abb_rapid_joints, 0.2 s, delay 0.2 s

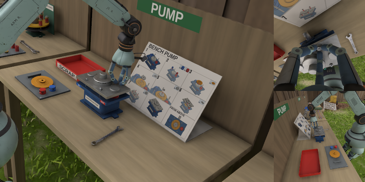R joints 16 29 89 5 59 131, 499 -134 144, -6 6 -100, -86 -51 2, 14, tips 0 -15 146, 13 8 147, -11 8 146. Torso joints 287. Base. Camera -324 -1022 758, 64 60 -48, 73 -68 12
MoveAbsJ [16.1,29.5,89.0,5.1,58.9,130.7], vmax, fine, tool0;
g_MoveTo 13.9;
Set_thumb [0.0,-15.3,146.5];
Set_index [13.4,7.6,146.6];
Set_middle [-11.5,8.2,145.9];
Set_torso [287.5];
Set_base [0.0,0.0,0.0];

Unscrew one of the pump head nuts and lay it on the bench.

MoveAbsJ [15.9,29.6,89.0,4.9,58.8,123.1], vmax, fine, tool0;
g_MoveTo 0.0;
Set_thumb [0.0,-13.7,146.6];
Set_index [11.9,7.0,146.1];
Set_middle [-9.5,5.2,146.2];
